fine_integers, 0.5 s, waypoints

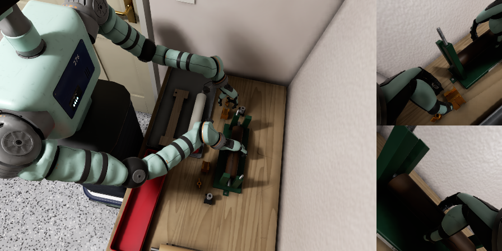R 589 28 840, 24 -1 -97, 97 -4 24, 58, tips 13 4 105, 17 73 106, 3 76 105. L 533 228 857, -1 -21 -98, -100 6 0, 28, tips 12 -11 104, 12 -67 105, 5 -36 62. Base. Camera 454 -355 1795, -7 44 -90, 98 19 2
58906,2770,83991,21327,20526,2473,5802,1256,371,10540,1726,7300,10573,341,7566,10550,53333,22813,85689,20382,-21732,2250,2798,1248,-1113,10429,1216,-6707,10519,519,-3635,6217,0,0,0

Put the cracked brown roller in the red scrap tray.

58985,2789,83567,21336,20392,2548,3986,1262,1352,10473,1825,6608,10571,343,6568,10560,53370,22781,85777,20328,-21693,2260,2849,1205,-1077,10427,1216,-6702,10520,521,-3653,6189,28,13,7
